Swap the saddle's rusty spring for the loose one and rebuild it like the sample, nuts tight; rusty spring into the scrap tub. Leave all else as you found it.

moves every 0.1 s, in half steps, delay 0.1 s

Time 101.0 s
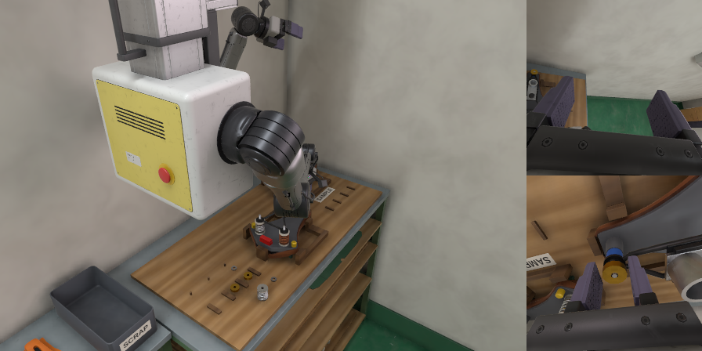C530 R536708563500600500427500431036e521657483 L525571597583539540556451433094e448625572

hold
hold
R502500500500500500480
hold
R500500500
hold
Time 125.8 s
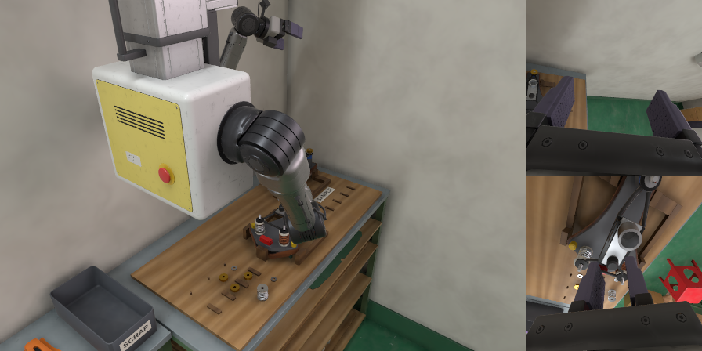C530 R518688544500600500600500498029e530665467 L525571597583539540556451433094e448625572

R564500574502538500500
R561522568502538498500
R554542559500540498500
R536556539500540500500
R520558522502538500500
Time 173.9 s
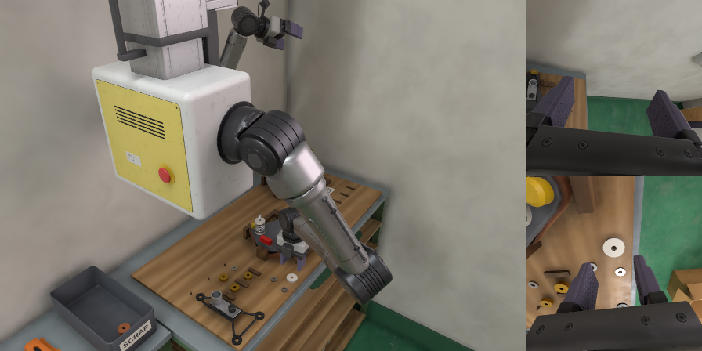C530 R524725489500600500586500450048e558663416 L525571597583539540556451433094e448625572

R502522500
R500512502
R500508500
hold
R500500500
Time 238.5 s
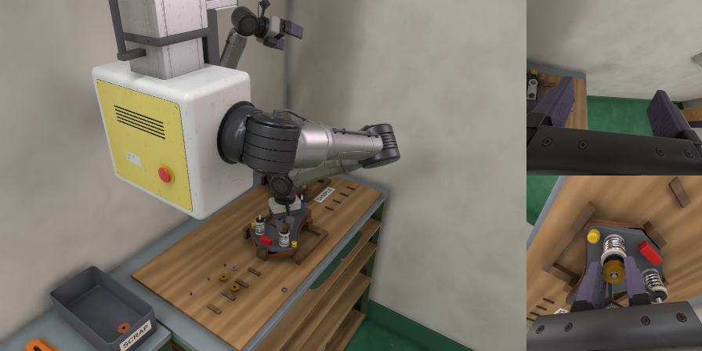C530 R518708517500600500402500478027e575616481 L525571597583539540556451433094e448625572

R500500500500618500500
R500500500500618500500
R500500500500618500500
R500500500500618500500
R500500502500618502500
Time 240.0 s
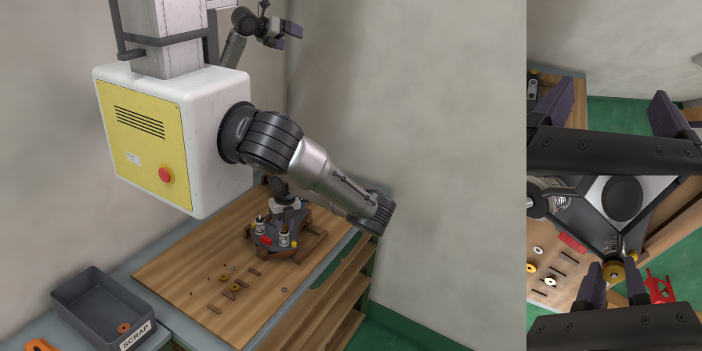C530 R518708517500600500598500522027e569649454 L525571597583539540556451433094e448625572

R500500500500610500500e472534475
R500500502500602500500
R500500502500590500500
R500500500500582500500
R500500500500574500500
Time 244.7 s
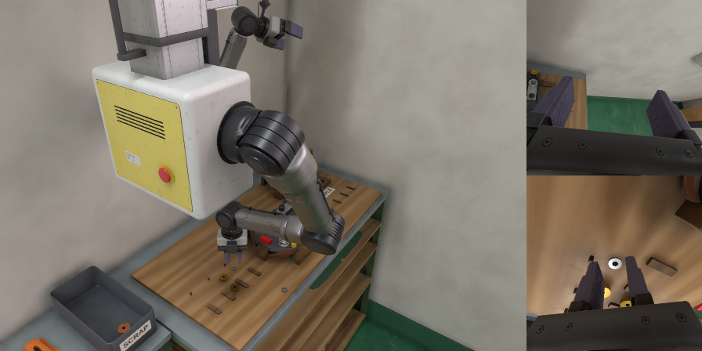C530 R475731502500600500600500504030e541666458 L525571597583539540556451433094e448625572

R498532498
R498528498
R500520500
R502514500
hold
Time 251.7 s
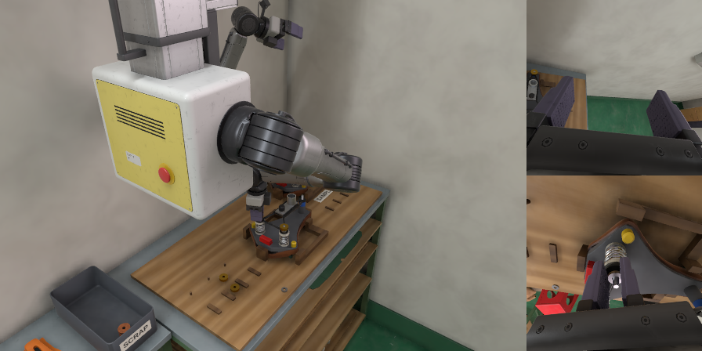C530 R494710533500600500519500598017e555637486 L525571597583539540556451433094e448625572

R500502498
hold
hold
R500502500500500500510
R500502500500500500509
hold
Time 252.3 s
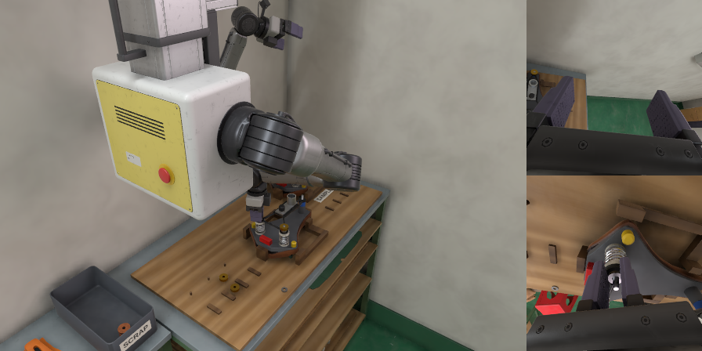C530 R494711533500600500519500598017e555637486 L525571597583539540556451433094e448625572

hold
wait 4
R500492500
R500482500
R502470500
R500462498500498500515
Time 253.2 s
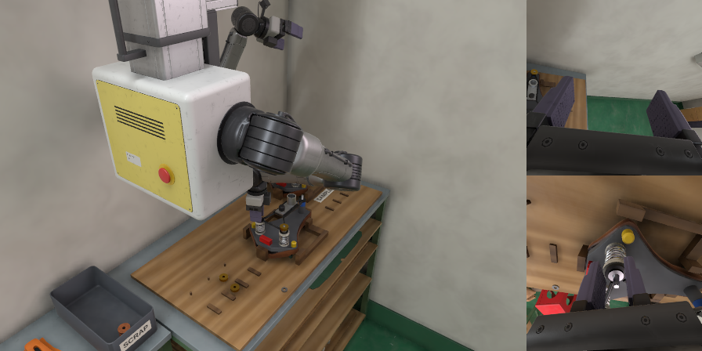C530 R494709533500600500519500598026e556636486 L525571597583539540556451433094e448625572

R497456491500492500500
R495456483500484500500
R489472461500474500500
R484490442498464500500
R478512429498460500500
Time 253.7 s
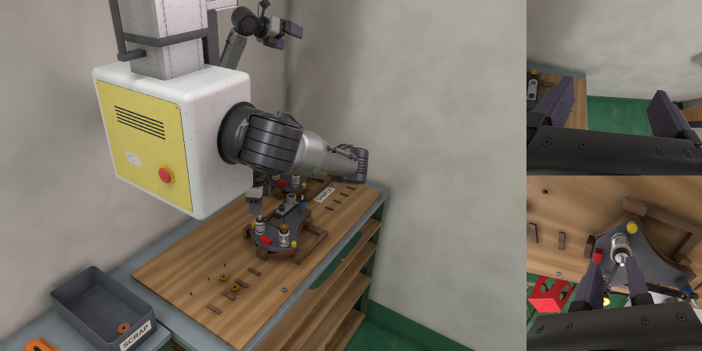C530 R493699529500600501508499600034e560632487 L525571597583539540556451433094e448625572

R479526427500460500500
R479536427500462500500
R481540427500462500500
R480542431500460500500
R480544431500460500500e489516494
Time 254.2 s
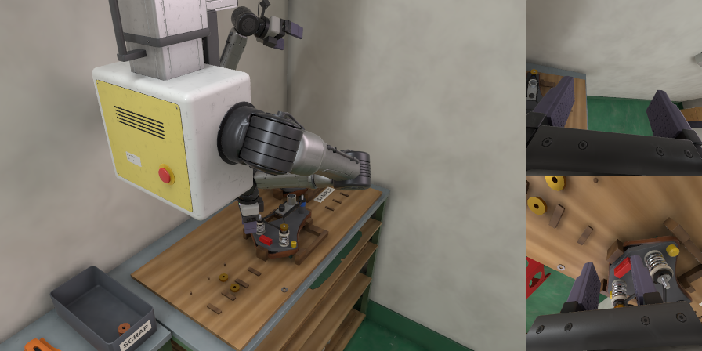C530 R488706510500600500474500596041e561635483 L525571597583539540556451433094e448625572

R480546431500460500500e486516498
R480546431500460500500
R480546431498460500500
R479544433498462500500
R481542438500462500500e485538473
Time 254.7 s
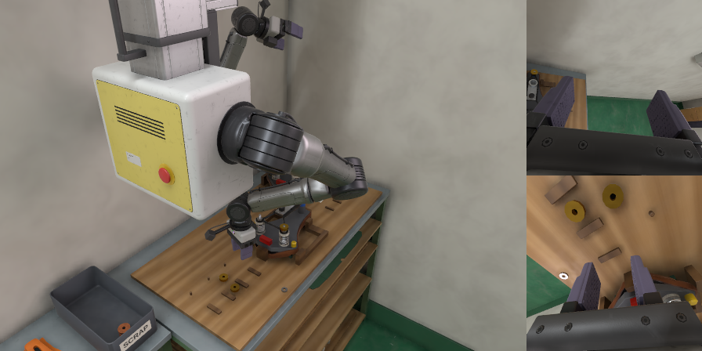C530 R483716494500600500444500583041e557640482 L525571597583539540556451433094e448625572

R482540440500460500500e490550452
R487534447500460500500e494550444
R489528459500462500500e495542450
R493518472500470500500e496530465
R495512481500478500500e498518479
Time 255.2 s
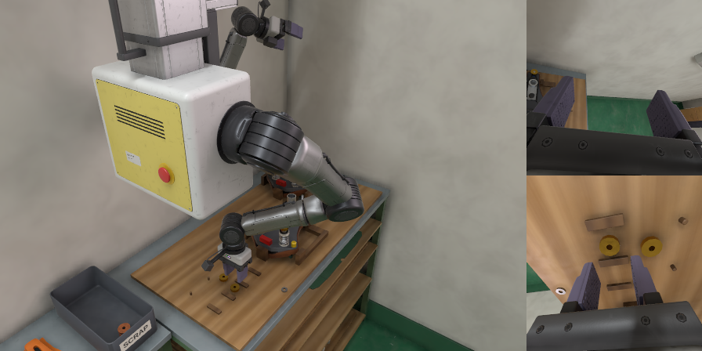C530 R479727479500600500417500556041e554651472 L525571597583539540556451433094e448625572

R497506491500488500500e500508490
Re499502496
R500500500
hold
R500502500
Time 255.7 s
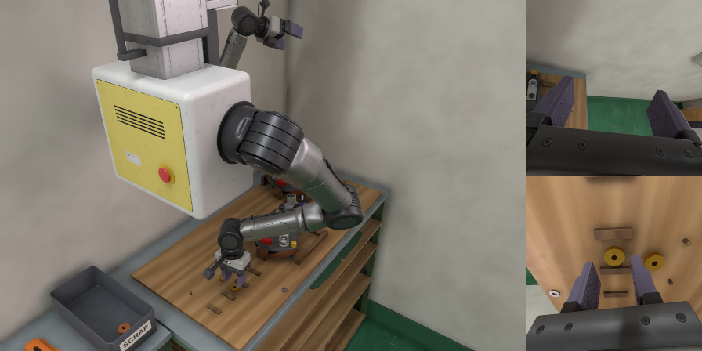C530 R478729476500600500412500547041e554653469 L525571597583539540556451433094e448625572

R498514500
R498528500
R498536498
R500534498e491518480
R500524500e497518473
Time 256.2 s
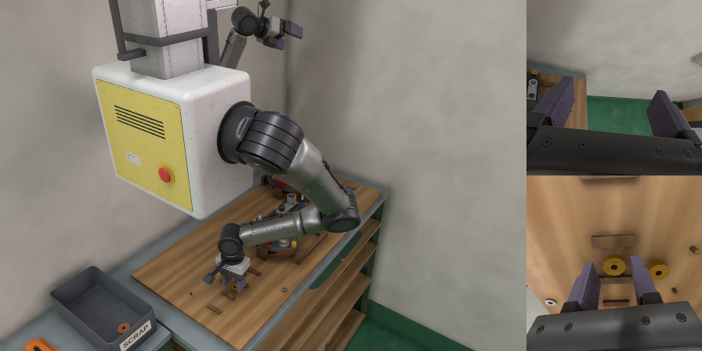C530 R478734476500600500412500547041e552655468 L525571597583539540556451433094e448625572

R500514500e498516475
R500506502
hold
hold
R500500500500500500474
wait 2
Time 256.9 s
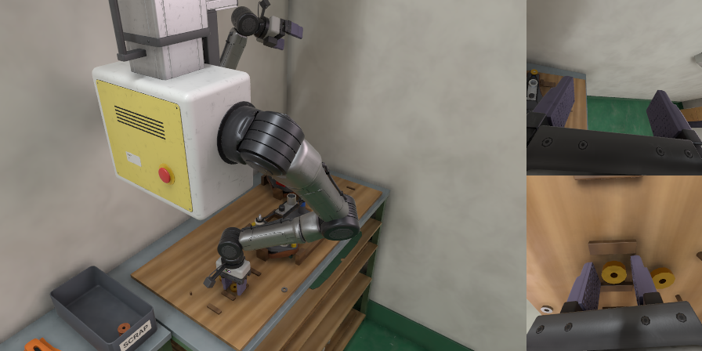C530 R478737476500600500412500547041e551658463 L525571597583539540556451433094e448625572

hold
hold
hold
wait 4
R500488500
R502474500500498500500
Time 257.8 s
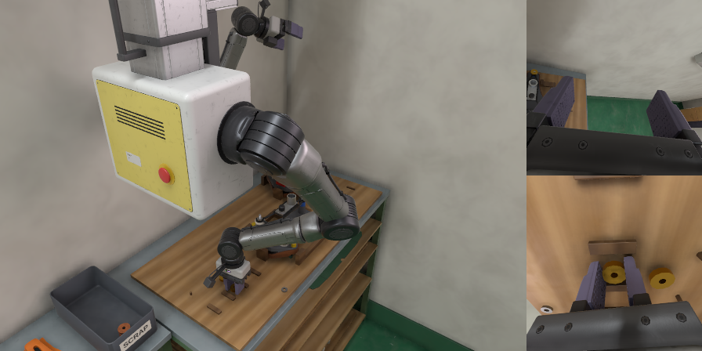C530 R478737476500600500412500547027e551658463 L525571597583539540556451433094e448625572

R504460509500490500500
R508450522500480500500
R513440543500470500500
R520436558500464500500
R522438569500462500500
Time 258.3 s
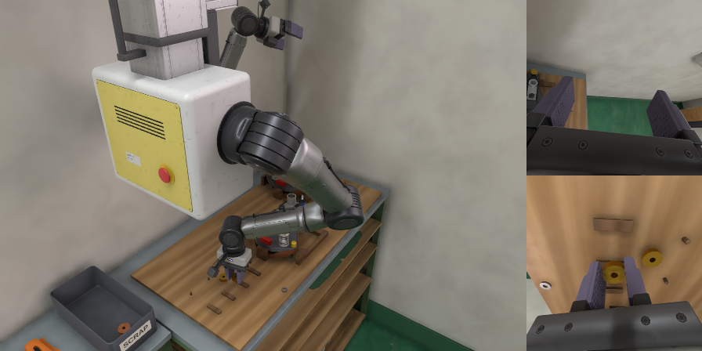C530 R479727480500600500406500535027e555652470 L525571597583539540556451433094e448625572

R524444571500460500500
R525446576500460500500
R527448578500460500500
R527452578500462500500
R527454578500462500500
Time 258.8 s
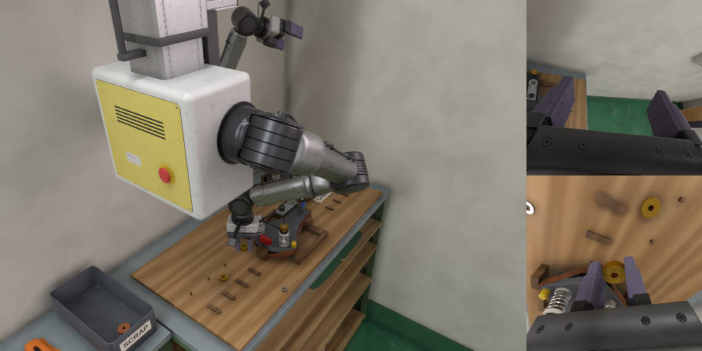C530 R485712499500600500400500501027e559634485 L525571597583539540556451433094e448625572

R526454580500460500500
R528456582500460500500
R528460582500460500500
R525464578500460500500
R522472569500460500500
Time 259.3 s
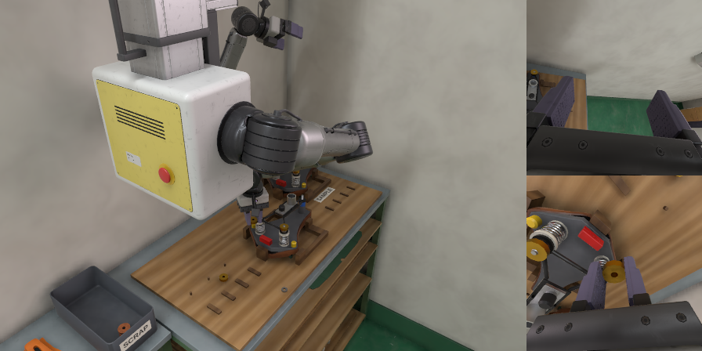C530 R492701519500600500406500466027e561616495 L525571597583539540556451433094e448625572

R520484556500462500500
R513500539500466500500
R508510522500474500500
R503510509500484500500
hold
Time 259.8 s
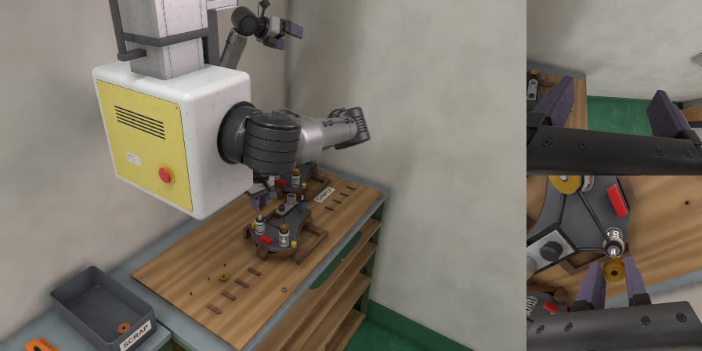C530 R497698532500600500421500439027e559610499 L525571597583539540556451433094e448625572

hold
hold
R500502498
R500506500
R498510500
R498512500
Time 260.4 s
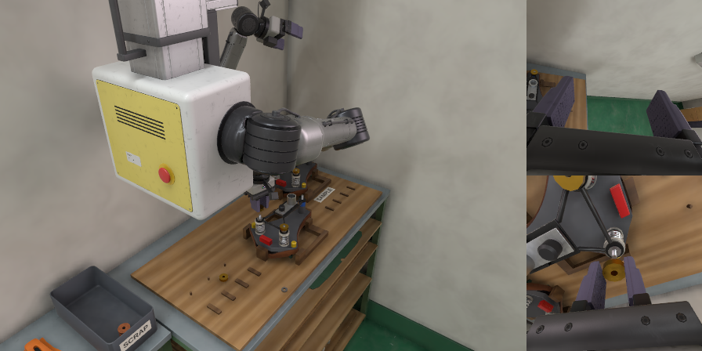C530 R497699532500600500423500437027e558610499 L525571597583539540556451433094e448625572

R500512500
R500512500
R500512500
R500512500
R500510500
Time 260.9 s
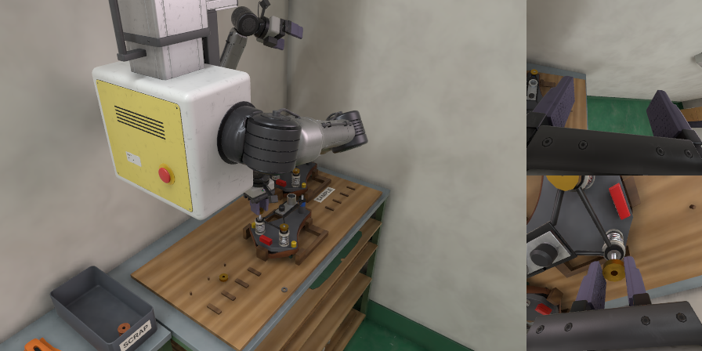C530 R496702532500600500423500437027e557613499 L525571597583539540556451433094e448625572

R500508500
R500508500
R500512500
R500512500
R500510500
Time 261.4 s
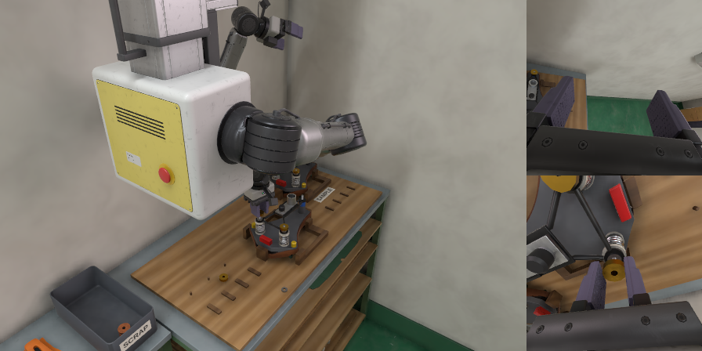C530 R497705532500600500423500437027e557614499 L525571597583539540556451433094e448625572

R500506500
hold
hold
hold
R500498500500546500500
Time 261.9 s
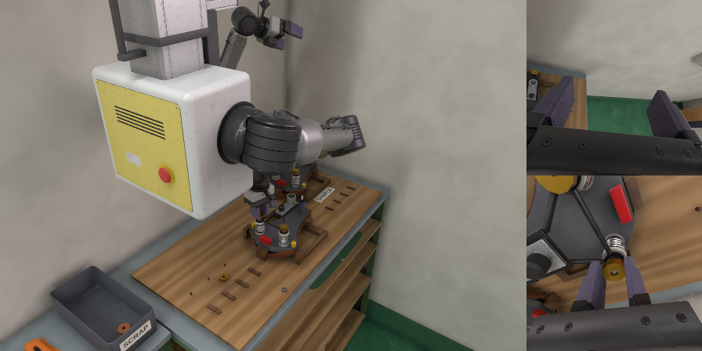C530 R497706532500600500423500437027e556615498 L525571597583539540556451433094e448625572

R500500500500592500500
R500500500500614500500
R500500500500610500500
R500500500500586500500
R500500502500558500500
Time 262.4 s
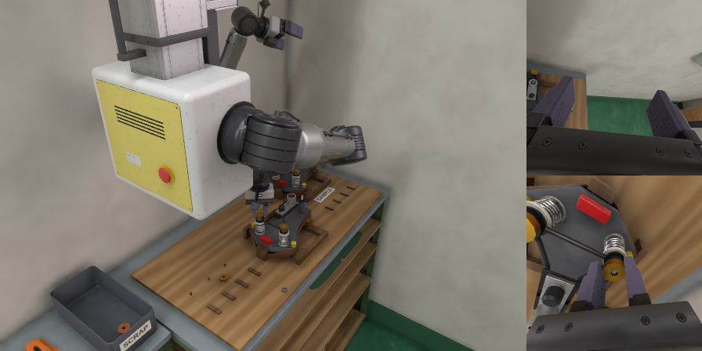C530 R497706532500600500400500502027e558622494 L525571597583539540556451433094e448625572

R500498502500542500500
R500498500500538500500
R500498500500538500500
R500498500500544500500
R500498500500568500500
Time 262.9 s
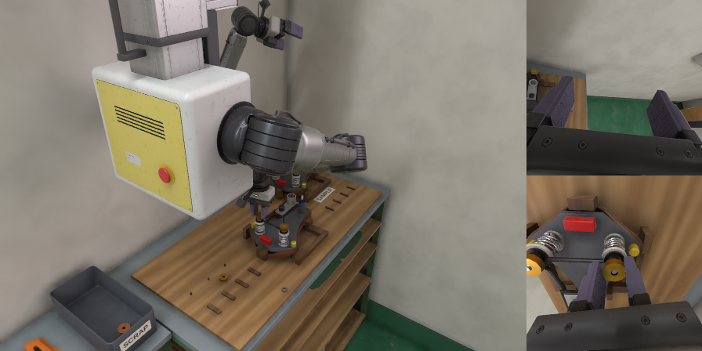C530 R496706532500600500410500543027e559626491 L525571597583539540556451433094e448625572

R500500500500596500500e501526482
R500500500500612500500
R500498500500610500500
R500498500500586500500
R500500500500558500500
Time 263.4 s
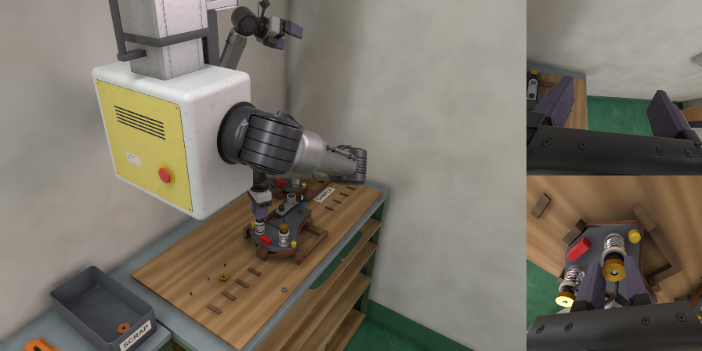C530 R496706532500600500469500595027e559633486 L525571597583539540556451433094e448625572

R500500502500542500500
R502498500500538500500
R502498500500538500500
R502498500500538500500
R500500500500538500500
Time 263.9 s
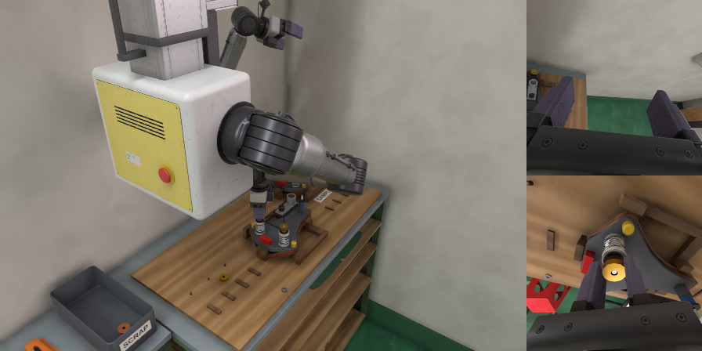C530 R496706532500600500511500599027e558638483 L525571597583539540556451433094e448625572

R500500500500538500500
R500498500500538500500
R502498500500538500500
R500500500500538500500
R500500500500544500500
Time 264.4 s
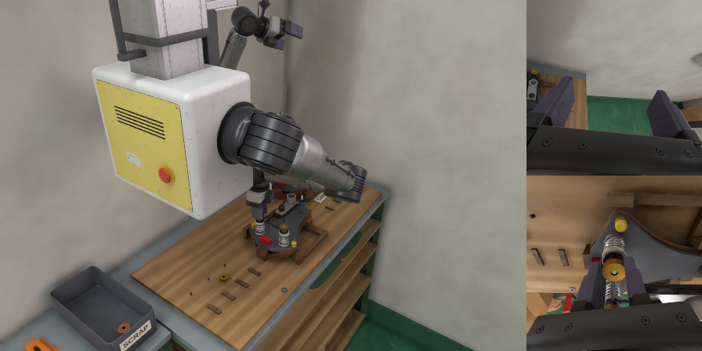C530 R496706532500600500541500591027e557642480 L525571597583539540556451433094e448625572

R500498500500568500500e490518486
R500498500500596500500
R500500500500612500500
R500500500500616500500
R500498500500616500500
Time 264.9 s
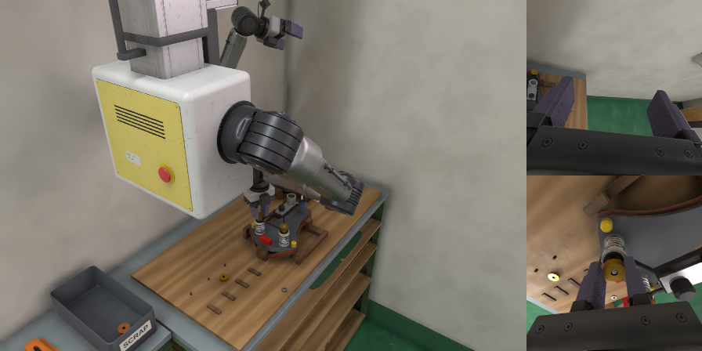C530 R496706532500600500591500542027e554648475 L525571597583539540556451433094e448625572

R500498500500616500500e472538473
R500498502500616500500
R500498502500616500500
R500500500500616500500
R500498500500610500500e460534473
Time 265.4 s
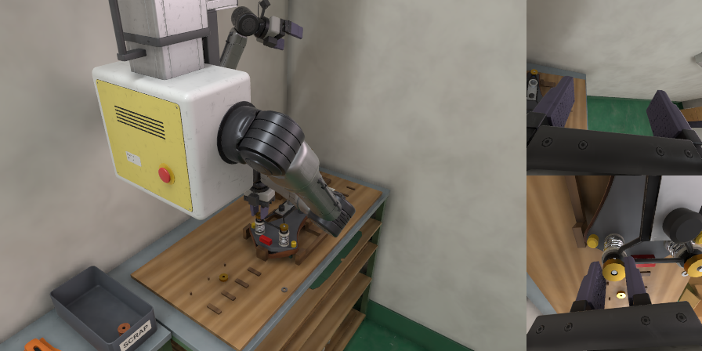C530 R497706532500600500583500444027e546659467 L525571597583539540556451433094e448625572

R500498500500586500500
R500498500500558500500
R500498500500542500500
R500498500500538500500
R500498500500538500500
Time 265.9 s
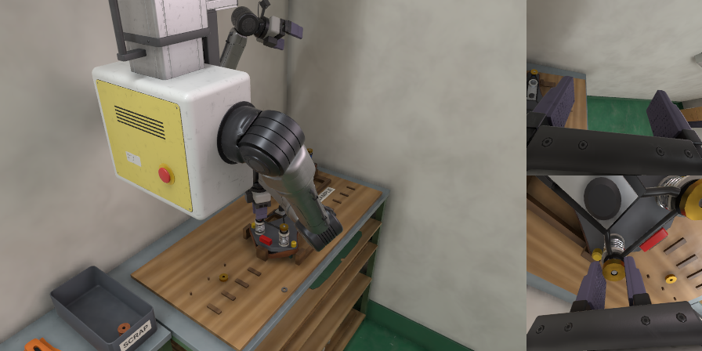C530 R497706532500600500528500404027e538665462 L525571597583539540556451433094e448625572

R500498500500542500500
R500498502500568500500e470516486
R500500502500588500510
R500500500500566500509
R500500500500528500500
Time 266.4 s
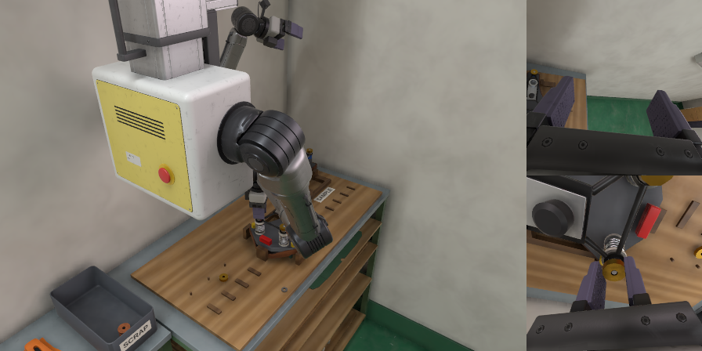C530 R497706532500600500484500401027e530669459 L525571597583539540556451433094e448625572

hold
R500500500500492500500
R498500500500454500500
R500500500500412500500e551476521
R502500500500388500500
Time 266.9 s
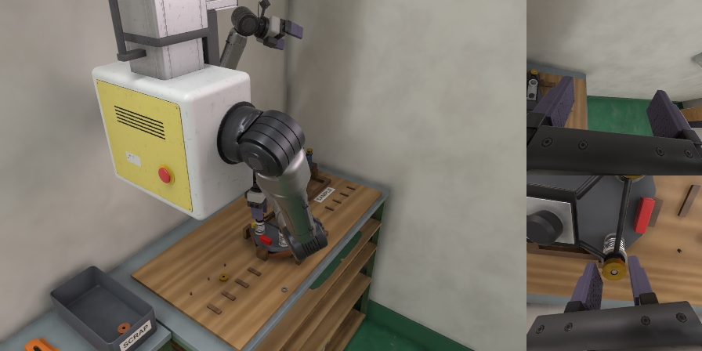C530 R496706532500600500476500403036e530670458 L525571597583539540556451433094e448625572

R502498500500384500500
R498500500500384502500
R500500500500384502500e551460532
R502500500500384500500
R502498500500384500500
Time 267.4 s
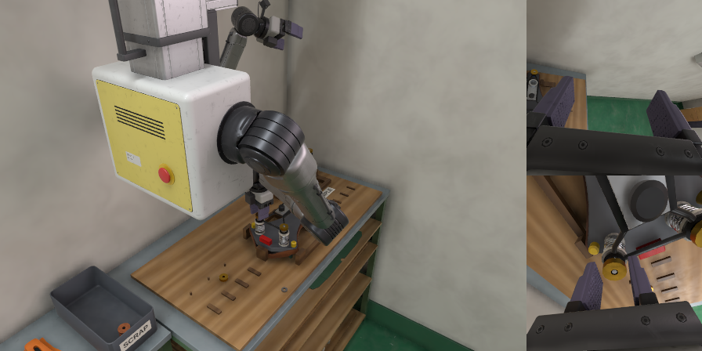C530 R496706532500600500561500421036e544661465 L525571597583539540556451433094e448625572

R498500500500386500500
R500500500500386500500
R500500500500384500500e530456536
R500498500498384500500
R500498502498384500500
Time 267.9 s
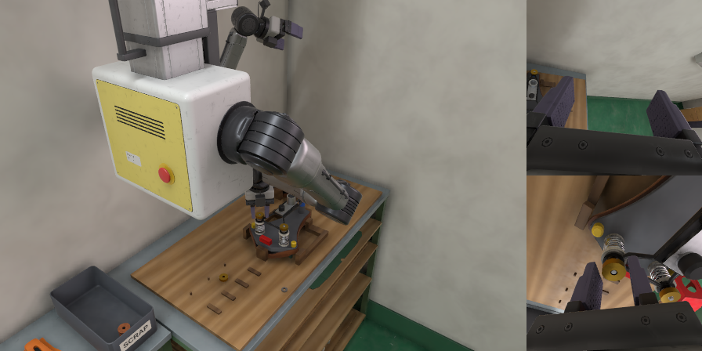C530 R496706532500600501598500522036e553651473 L525571597583539540556451433094e448626572

R498500500500384500500
R500500500500384500500
R500500500500384500500
R500498502500386500500e510454532
R500500500500386500500
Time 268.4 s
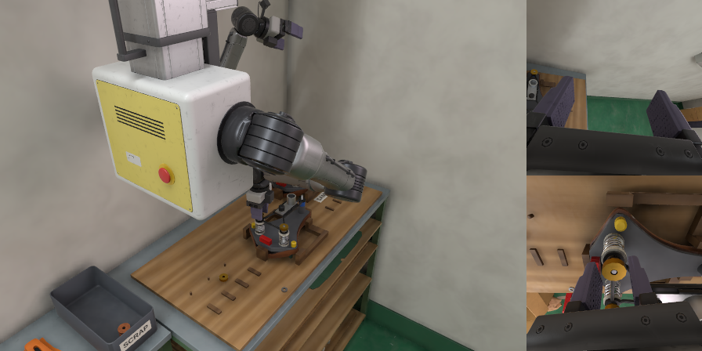C530 R497706532500600500541500591036e557640481 L525571597583539540556451433094e448625572

R500500500500384500500
R500500500498384500500
R500498500498384500500
R500500500500384500500
R500500500500384500500
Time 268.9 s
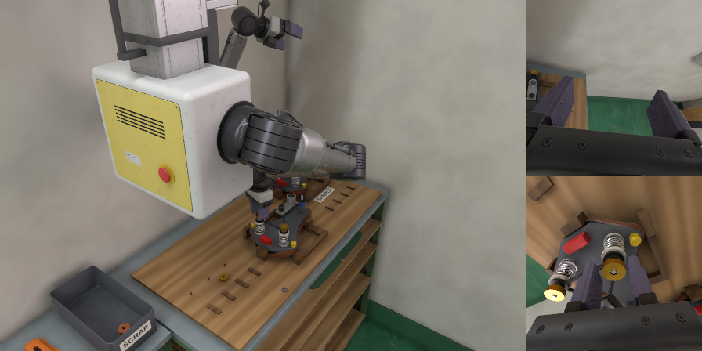C530 R496706532500600500435500576036e558629489 L525571597583539540556451433094e448625572

R500500500500384500500
R500498500500384500500e495458528
R500500498500384500500
R500500500500384500500
R500500500500392500500
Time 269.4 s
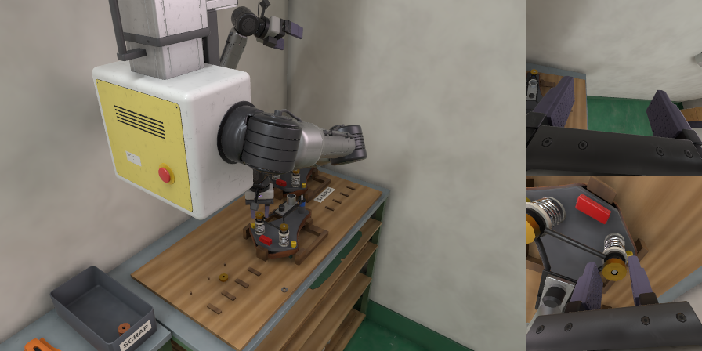C530 R496706532500600500401500483036e557620496 L525571597583539540556451433094e448625572

R500498500500430500500
hold
R500500500498496500500
R500500500500500500480
R500500502500500500500
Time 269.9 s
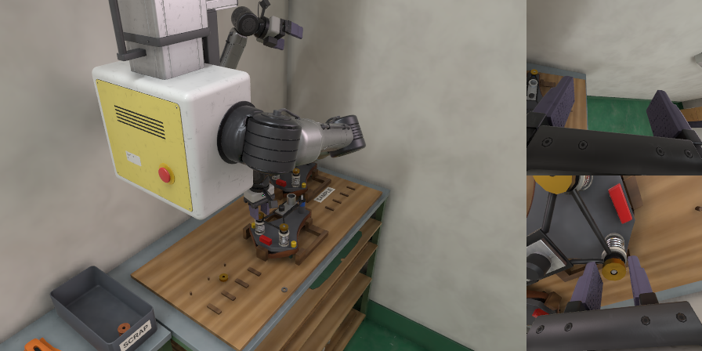C530 R496706532500600500422500437036e556615498 L525571597583539540556451433094e448625572

hold
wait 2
R500500500
hold
hold
R500500500500546500500
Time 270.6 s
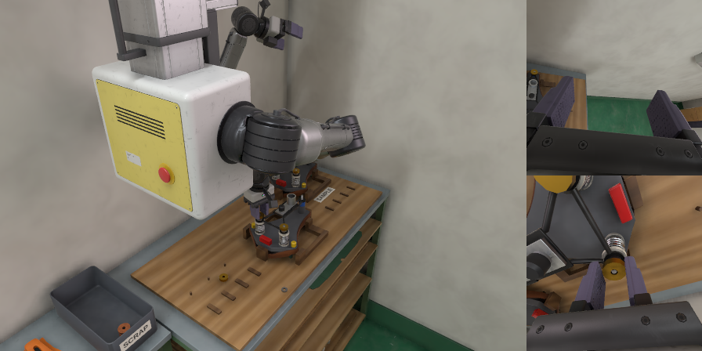C530 R496706532500600500422500437028e556616498 L525571597583539540556451433094e448625572

R500500500500592500500
R500500500500614500500
R500500500500614500500e508532479
R500500500500616500500
R500500500500616500500
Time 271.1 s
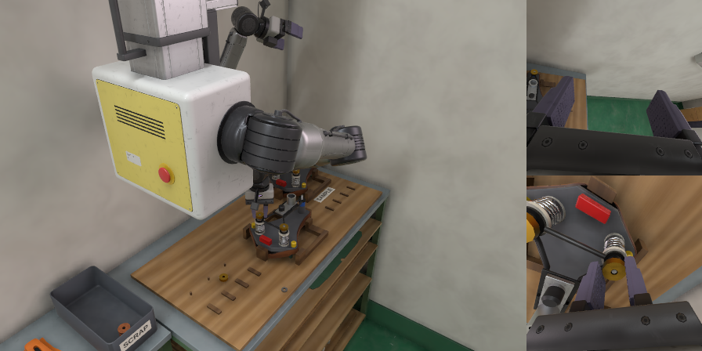C530 R497706532500600500400500503028e558622494 L525571597583539540556451433094e448625572

R500500500500616500500
R500500500500616500500
R500500500500616500500e501536474
R500500500500616500500
R500500500500616500500
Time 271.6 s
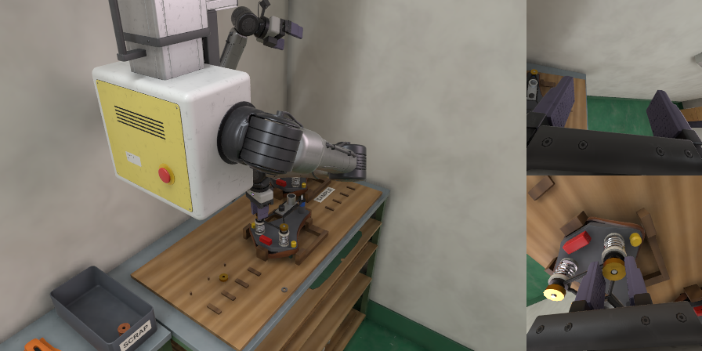C530 R497706532500600500451500587028e559631488 L525571597583539540556451433094e448625572

R500500500500616500500
R500500500500616500500
R500500500500616500500e489536474
R500500502500616500500
R500500502500616500500
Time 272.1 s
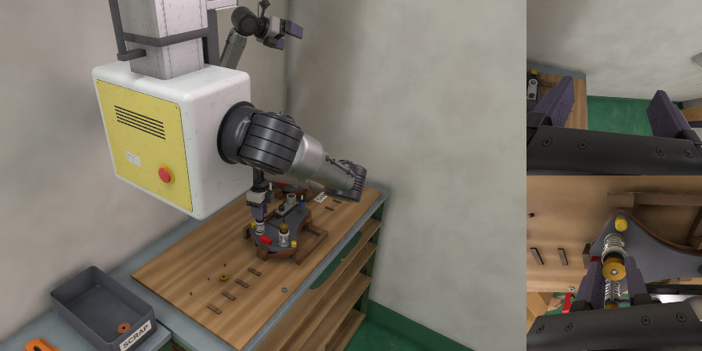C530 R497706532500600500549500587028e557642480 L525571597583539540556451433094e448625572

R500500500500616500500
R500500500500616500500
R500500500500616500500e477540471
R500500500502616500500
R500500502502616500500
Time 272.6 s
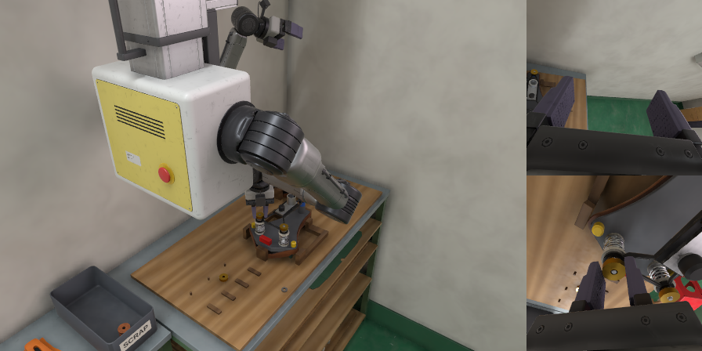C530 R497706532500600500600500502028e551652472 L525571597583539540556451433094e448625572

R500500502500616500500
R500500500500616500500e461536471
R500500500500614500500
R500500500500614500500
R500500500500616500500e450534471
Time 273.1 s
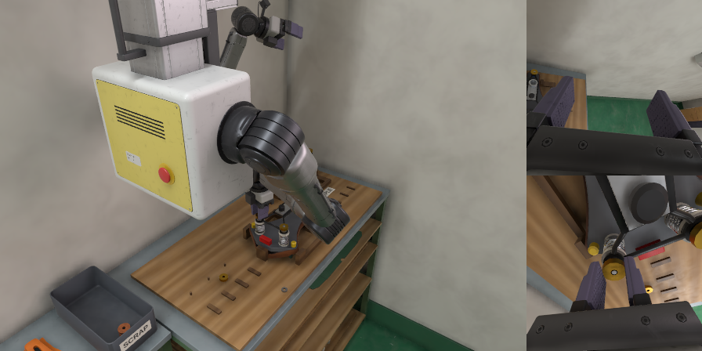C530 R497706532500600500554500416027e542662464 L525571597583539540556451433094e448625572

R500500500500616500500
R500500500500608500510
R500500500500570500509
R500500500502528500500
hold
